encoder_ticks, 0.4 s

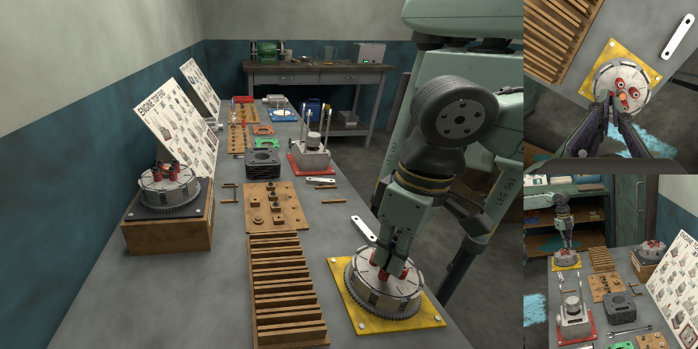R joints -76 100 70 131 -111 -98 33, 556 48 105, 0 0 -100, -100 4 0, 5. Torso joints 595. Base. Camera 903 116 431, -58 -64 -51, -75 67 1
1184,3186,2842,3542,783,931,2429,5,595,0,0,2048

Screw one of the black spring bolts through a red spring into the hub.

1182,3186,2840,3543,784,930,3044,0,594,0,0,2048
